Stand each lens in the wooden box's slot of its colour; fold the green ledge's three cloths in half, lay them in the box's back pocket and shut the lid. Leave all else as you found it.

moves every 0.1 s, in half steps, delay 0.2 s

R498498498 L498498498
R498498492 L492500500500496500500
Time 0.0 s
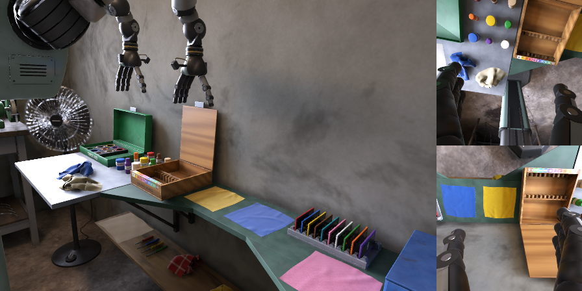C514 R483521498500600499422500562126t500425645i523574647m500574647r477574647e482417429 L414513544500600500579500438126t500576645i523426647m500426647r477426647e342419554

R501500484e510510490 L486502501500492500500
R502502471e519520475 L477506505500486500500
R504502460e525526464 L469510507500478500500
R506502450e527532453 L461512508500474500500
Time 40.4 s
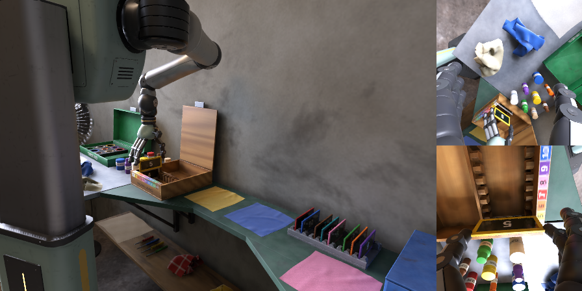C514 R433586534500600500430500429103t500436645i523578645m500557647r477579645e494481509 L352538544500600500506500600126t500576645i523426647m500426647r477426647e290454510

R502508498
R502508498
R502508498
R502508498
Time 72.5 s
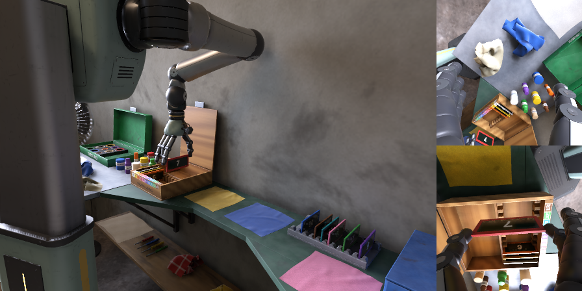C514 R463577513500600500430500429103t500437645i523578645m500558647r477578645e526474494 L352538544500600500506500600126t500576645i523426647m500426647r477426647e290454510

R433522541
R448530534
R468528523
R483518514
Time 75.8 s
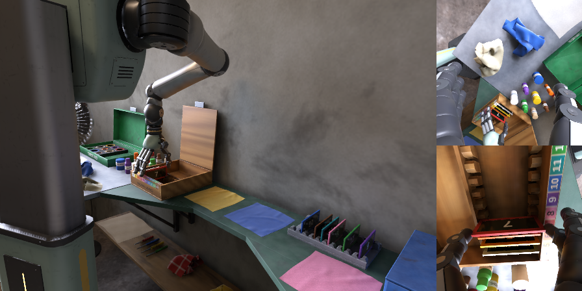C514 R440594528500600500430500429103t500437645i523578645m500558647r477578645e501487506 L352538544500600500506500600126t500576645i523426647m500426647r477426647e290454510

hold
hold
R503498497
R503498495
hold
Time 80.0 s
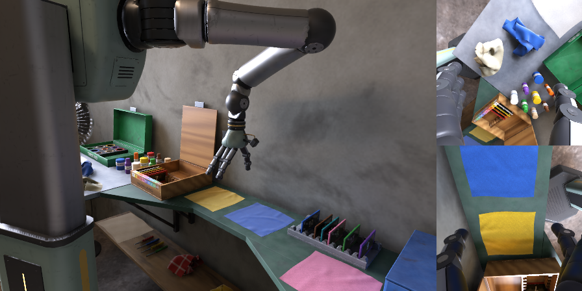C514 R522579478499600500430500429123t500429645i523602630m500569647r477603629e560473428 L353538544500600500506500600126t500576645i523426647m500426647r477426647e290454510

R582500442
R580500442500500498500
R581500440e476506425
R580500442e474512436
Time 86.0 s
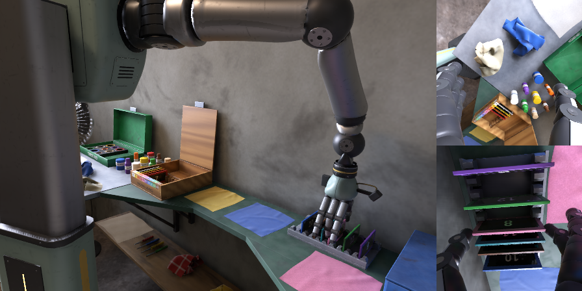C514 R590599429500600500430500429103t500437645i523583643m500558646r477586642e553474390 L353538543500600500506500600126t500576645i523426647m500426647r477426647e290454510

R498470498t500509502i500498501r500499500
R498462498
R500458498
R500460498t500510502i500499500r500497501
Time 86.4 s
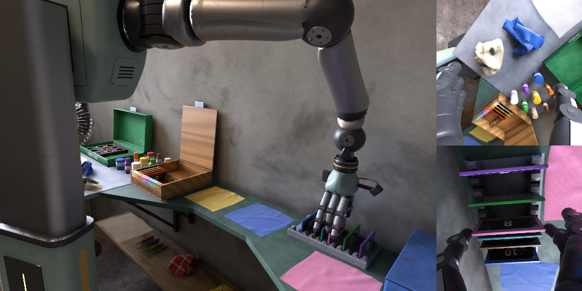C514 R590595429500600500430500429103t500437645i523579644m500558647r477583643e552473387 L353538543500600500506500600126t500576645i523426647m500426647r477426647e290454510

R498460498
R494446501i500499500r500496502
R485436507e489496476
R460450525e490502482
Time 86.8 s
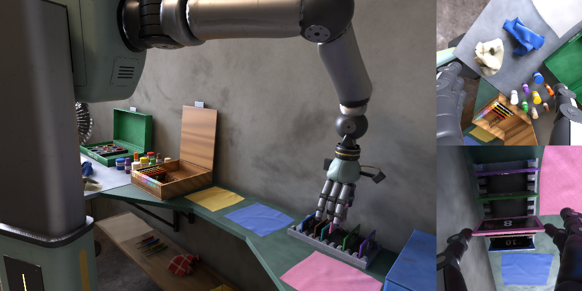C514 R590586428500600501430500429103t500437645i523578645m500557647r477580644e549472383 L353538543500600500506500600126t500576645i523426647m500426647r477426647e290454510

R434470545e499504494
R422486557e506506509
R417494561
R417498561
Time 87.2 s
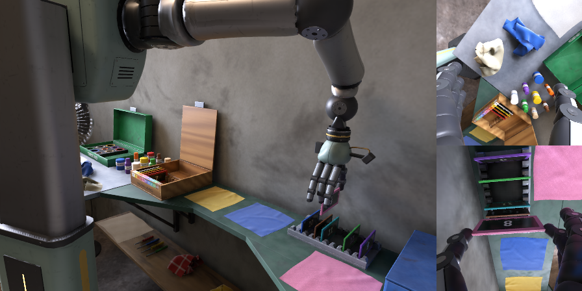C514 R582576434500600501430500429103t500437645i523577645m500557647r477578645e547471379 L353538543500600500506500600126t500576645i523426647m500426647r477426647e290454510

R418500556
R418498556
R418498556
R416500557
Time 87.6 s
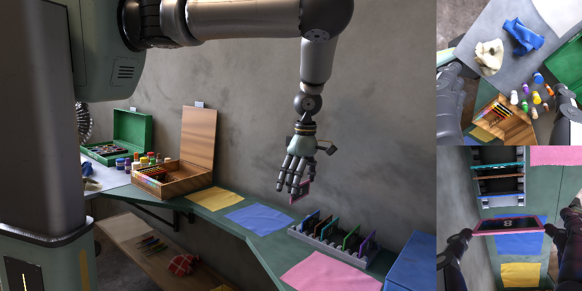C514 R564575448500600500430500429103t500437645i523577645m500557647r477577645e550472383 L353538544500600500506500600126t500576645i523426647m500426647r477426647e290454510

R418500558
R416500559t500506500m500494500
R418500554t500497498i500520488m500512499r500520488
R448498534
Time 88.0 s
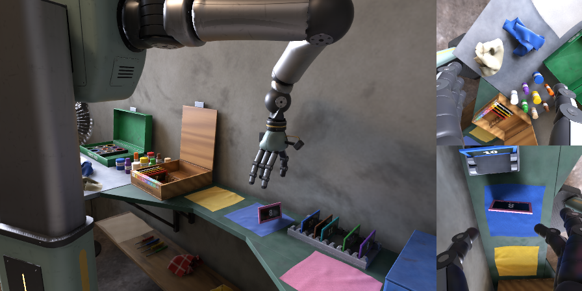C514 R546575461500600500429500429081t500445647i523577645m500544648r477577645e555472395 L353538543500600500506500600126t500576645i523426647m500426647r477426647e290454510

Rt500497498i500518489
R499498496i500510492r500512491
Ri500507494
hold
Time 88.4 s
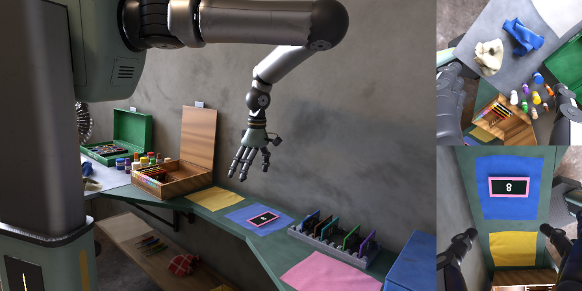C514 R535575468500600500429500429093t500443645i523595635m500554647r477595635e558473406 L353538544500600500506500600126t500576645i523426647m500426647r477426647e290454510

Rt500499500
Rm500501500
R503506495t500495500m500505500
R509518486500502500500t500492500m500508500
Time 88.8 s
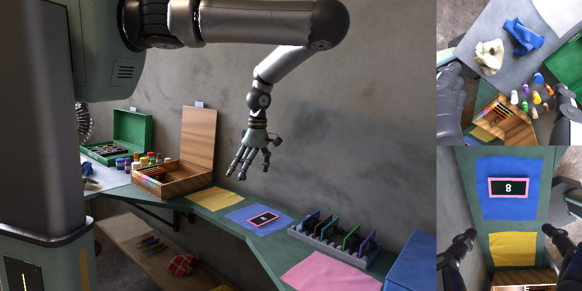C514 R535575468500600500429500429094t500443645i523602629m500555647r477602630e558473406 L353538543500600500506500600126t500576645i523426647m500426647r477426647e290454510

R516532478500506500500t500491500m500510500
R522542471500506500500t500492500m500508500
R526548470502506500500t500494500
R526550470502508500500
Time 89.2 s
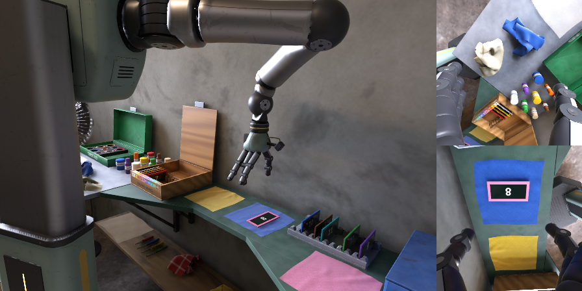C514 R537579466500600500428500431108t500437645i523602629m500562647r477602630e558474404 L353538544500600500506500600126t500576645i523426647m500426647r477426647e290454510

R521552473500508500500
R519556475
R513556483502502500500
R504558491
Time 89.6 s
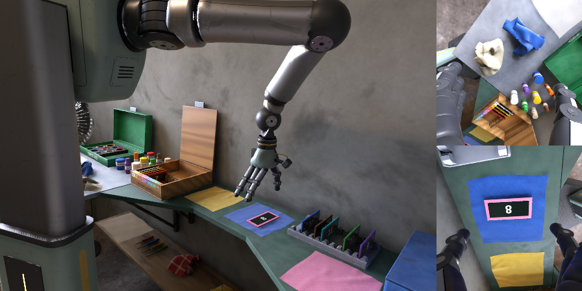C514 R543591460500600500424500435118t500432645i523602629m500567647r477602629e557474402 L353538543500600500506500600126t500576645i523426647m500426647r477426647e290454510

R501550496
R500534498
R498518498
hold
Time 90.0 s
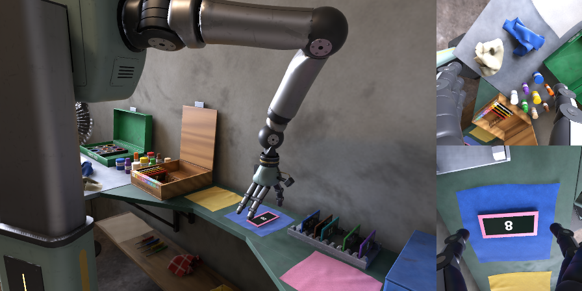C514 R545603458500600500424500435119t500431645i523602629m500567647r477602629e558477407 L353538544500600500506500600126t500576645i523426647m500426647r477426647e290454510

hold
R500498498
hold
hold
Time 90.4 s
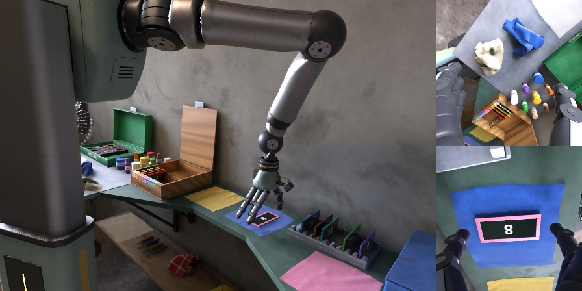C514 R545606458500600500424500435119t500431645i523602629m500567647r477602629e558478408 L353538543500600500506500600126t500576645i523426647m500426647r477426647e290454510

R500500498
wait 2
R500498498
R500500498
R502504498500502500500
R502506498
R502506498
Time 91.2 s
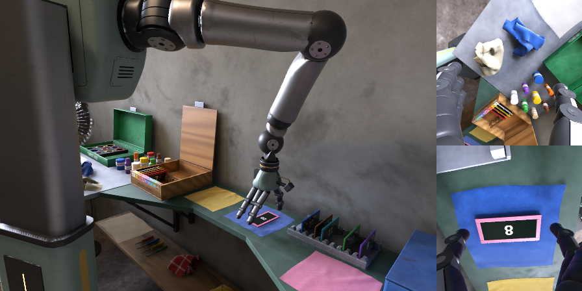C514 R545606457500600500424500435119t500431645i523602629m500567647r477602629e558478408 L353538543500600500506500600126t500576645i523426647m500426647r477426647e290454510

R500504500
R498502498498500500500
R498502498
R500504500
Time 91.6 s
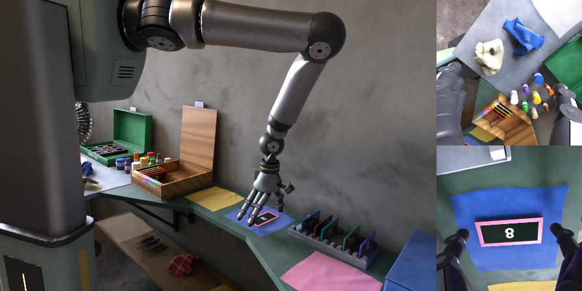C514 R546607457500600500423500436119t500431645i523602629m500567647r477602629e558479409 L353538544500600500506500600126t500576645i523426647m500426647r477426647e290454510

R500504498
R498504498
hold
R500502498
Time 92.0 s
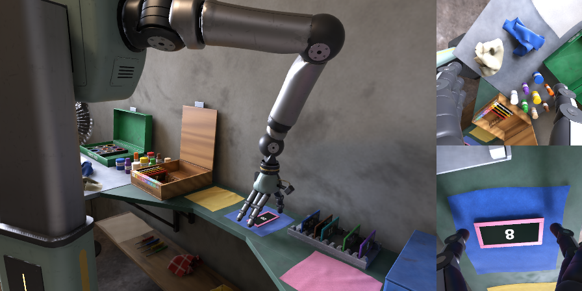C514 R546608457500600499423499436119t500431645i523602629m500567647r477602629e559479410 L353538544500600500506500600126t500576645i523426647m500426647r477426647e290454510

R500504498
R500504498
R500504498
hold
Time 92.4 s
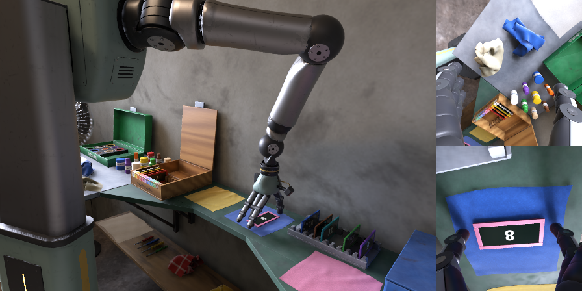C514 R545609457500600499423499436119t500431645i523602629m500567647r477602629e559480411 L353538543500600500506500600126t500576645i523426647m500426647r477426647e290454510

R498502498
R498500498
hold
hold
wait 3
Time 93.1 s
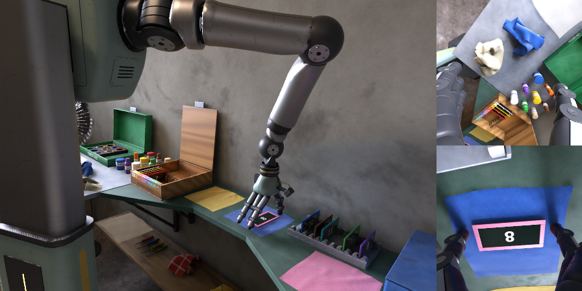C514 R545610457500600499423499436117t500432645i523602629m500567647r477602629e559480412 L353538543500600500506500600126t500576645i523426647m500426647r477426647e290454510

Rt500505500m500497500
Rt500506500m500495500
hold
Rt500504500m500495500
Rm500495500
Rt500503500m500495500
Rt500503500
Rt500500501m500497501
Rt500504501i500499501m500491501r500499501
Rt500507502i500496503m500486502r500495504
Ri500494505r500492506
Rt500506501i500494505m500490501
